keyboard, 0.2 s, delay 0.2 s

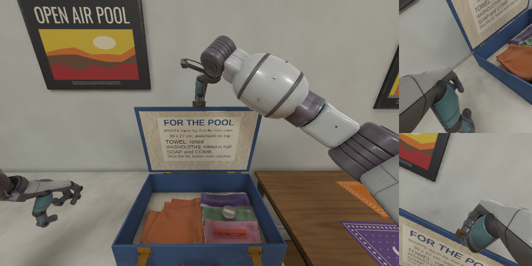R -3 95 672, -17 92 36, 1 -36 93, 4, tips 21 47 152, 30 72 153, 6 72 153. L -485 445 399, 0 100 0, -14 0 -99, 30, tips 24 -23 134, 24 -93 136, 9 -54 93. Base. Head 0 20. Camera 676, 0 34 94, 100 0 0

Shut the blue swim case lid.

R> f5 s19 i2 x4 L> x1
